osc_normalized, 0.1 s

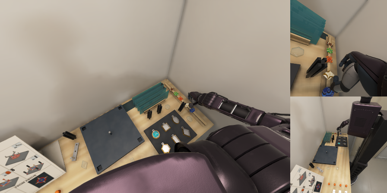R 358 -413 921, 0 0 -100, 96 -27 0, 18, tips 14 18 91, 14 61 91, 5 37 63, -8 34 56, -18 33 50. Base. Camera 115 -27 1555, 50 -17 -85, -33 -95 0

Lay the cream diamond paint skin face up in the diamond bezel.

[0.011, -0.020, -0.058, 0.004, -0.001, -0.025, 0.55, 0.000, 0.000, 0.000, 0.000, 0.000, 0.000, 0.000, 0.000, 0.000, 0.000, 0.000, 0.000, 0.000, 0.000, 0.000, 0.000, 0.000, 0.000]
